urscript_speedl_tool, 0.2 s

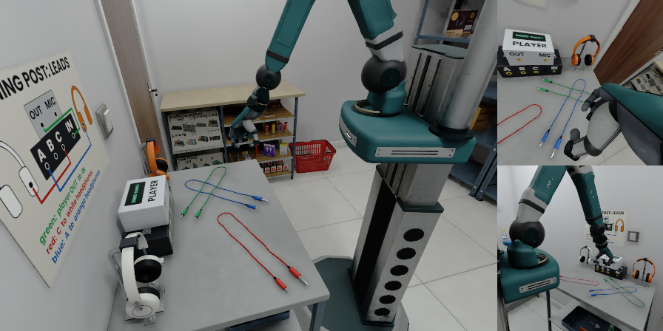R -27 388 756, 10 93 -35, -81 28 52, 25, tips 16 19 107, 17 74 108, 6 44 74. Base. Camera 594, -2 51 86, 100 4 0

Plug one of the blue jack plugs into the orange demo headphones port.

speedl(in_tool([0.000, 0.001, 0.028, -0.07, -0.11, -0.21]), a=5)
rq_move(194)
set_thumb([0.000, 0.010, -0.005])
set_index([0.000, -0.011, -0.005])
set_middle([0.000, 0.000, 0.000])
set_base([0.000, 0.000, 0.00])
